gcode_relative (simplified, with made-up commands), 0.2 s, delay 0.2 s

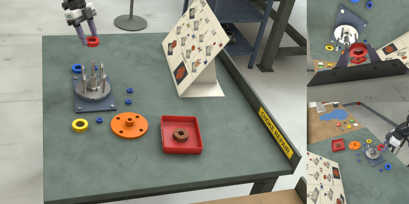R 692 -37 194, 23 -35 -91, 84 54 0, 52. Base. Camera 323 -1219 896, 39 68 -62, 90 -43 10

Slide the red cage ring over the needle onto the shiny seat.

G91 G1 X-6.8 Y-24.4 Z-5.2 A0.0 B0.0 C0.0 S41.9
